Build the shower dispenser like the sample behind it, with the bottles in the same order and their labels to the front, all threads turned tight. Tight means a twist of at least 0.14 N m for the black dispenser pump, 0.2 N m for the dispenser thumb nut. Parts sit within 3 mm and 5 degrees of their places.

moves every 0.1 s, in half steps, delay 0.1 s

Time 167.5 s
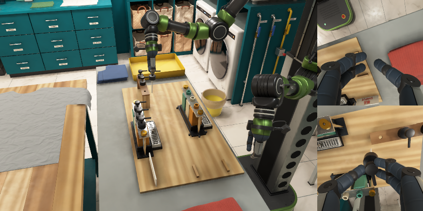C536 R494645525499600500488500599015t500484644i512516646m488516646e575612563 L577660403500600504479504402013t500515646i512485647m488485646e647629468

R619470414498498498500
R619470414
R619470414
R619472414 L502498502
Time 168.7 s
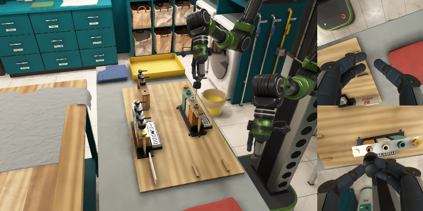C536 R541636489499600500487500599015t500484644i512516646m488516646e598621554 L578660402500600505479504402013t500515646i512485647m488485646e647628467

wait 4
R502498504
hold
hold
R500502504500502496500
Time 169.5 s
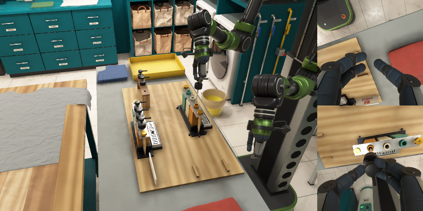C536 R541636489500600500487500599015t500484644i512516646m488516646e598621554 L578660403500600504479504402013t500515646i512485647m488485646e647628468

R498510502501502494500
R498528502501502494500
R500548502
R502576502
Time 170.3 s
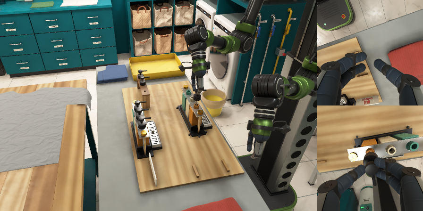C536 R540653489503600501488500599015t500484644i512516646m488516646e601623557 L578659403500600504479504402013t500515646i512485647m488485646e647629468

R502544502
R502530502t500506499m500493498
R502522502
hold
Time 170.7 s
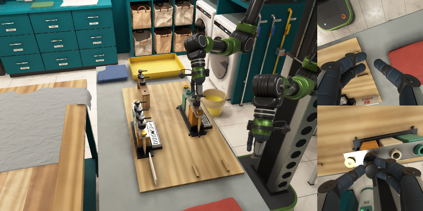C536 R540660489503600500488500599015t500484645i512515646m488516646e603623559 L578659403500600504479504402013t500515646i512485647m488485646e647628468

hold
R502502502
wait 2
Rt500504499i500498499m500497499
Rt500499500i500500501m500499500
Rt500498500i500502500m500502500
Rt500497500i500503500m500503500
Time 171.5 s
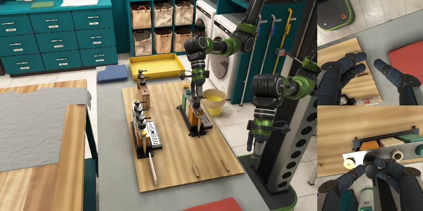C536 R541661488503600500488500599016t500483645i512515646m488516646e603624559 L578660403500600504479504402013t500515646i512485647m488485646e647628467

Rt500497500i500504500m500504500
Rt500492500i500508500m500508500
Rt500492500i500509500m500508500
hold
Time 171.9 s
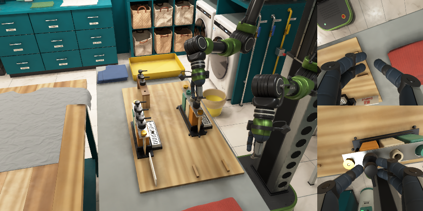C536 R540662489503600500488500599025t500478645i512520646m488521646e603624559 L577660403500600504479504402013t500515646i512485647m488485646e647629467

hold
hold
R489498505
R469496508
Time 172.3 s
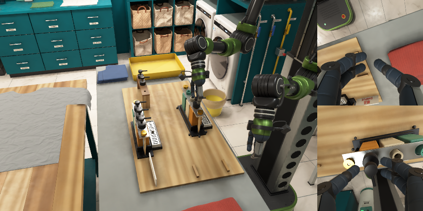C536 R541662489503600500488500599037t500472645i512527646m488526646e603624559 L578659403500600504479504402013t500515646i512485647m488485646e647629468

R453496521
R449498536
R463498554
R484498569
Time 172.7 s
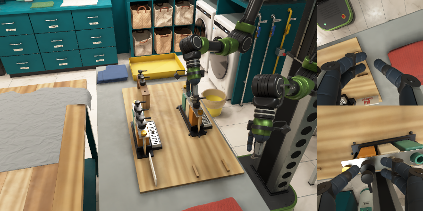C536 R535661491503600500488500599037t500472645i512527646m488527646e600622558 L578660403500600505479504402013t500515646i512485647m488485646e647628467

R512498570
R537498563
R555498545
R568500522
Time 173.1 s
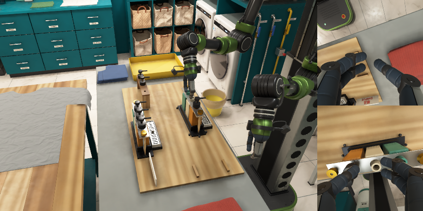C536 R534661501503600500488500599037t500472645i512527646m488527646e603624563 L577660403500600504479504402013t500515646i512485647m488485646e647629468

R569500496
R564500471
R548500451
R528500437
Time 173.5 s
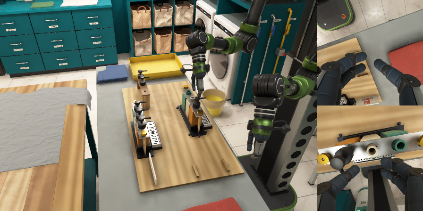C536 R544661502503600500488500599037t500472645i512527646m488527646e610626567 L578659403500600504479504402013t500515646i512485647m488485646e647628467

R502500434
R477500437
R455500452t500498500
R439498470
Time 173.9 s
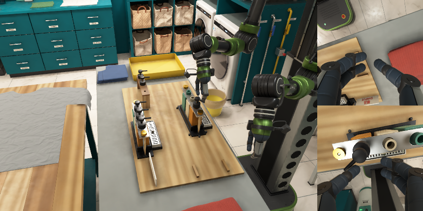C536 R546662492503600501488500599036t500473645i512527646m488527646e608625562 L578659403500600504479504402013t500515646i512485647m488485646e647628467

R434498496t500498500
R435498522t500498501
R448500546
R468500565
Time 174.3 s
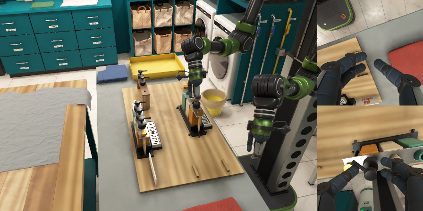C536 R536662489503600501488500599039t500471645i512527646m488527646e600623558 L577660402500600505479504402013t500515646i512485647m488485646e647628467

R493500572
R518500571t500502500
R541500559
R559500541t500503499
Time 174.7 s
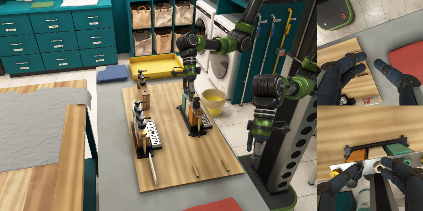C536 R533662499503600500488500599040t500469646i512527646m488527646e601624562 L577660403500600505479504402013t500515646i512485647m488485646e647629468

R569500516t500503499
R572500491
R561500465t500502500
R545500447
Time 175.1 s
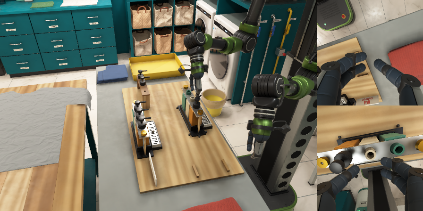C536 R542662503503600500488500599037t500473645i512527646m488527646e610626567 L578659403500600504479504402013t500515646i512485647m488485646e647628468

R520500436
R494500431t500498500
R469500440
R449500456t500497500
